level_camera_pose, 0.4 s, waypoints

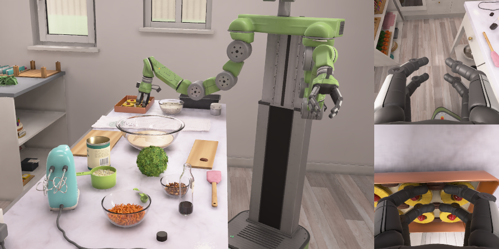R -246 590 2182, -21 98 2, -11 0 -99, 25, tips 19 -22 131, 18 20 131, -18 11 128, -18 -11 128. L 505 363 1345, -14 71 -69, -98 1 20, 31, tips 18 24 147, 18 -23 147, -18 -24 147, -18 23 147. Base. Camera 1519, 1 30 95, 100 -3 0
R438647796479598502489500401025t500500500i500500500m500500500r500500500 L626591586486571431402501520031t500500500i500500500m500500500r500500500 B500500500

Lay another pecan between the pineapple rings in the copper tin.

R438648796479598502489500401028t500498500i500501500m500502500r500498500 L626591586486571431402500520031m500499500
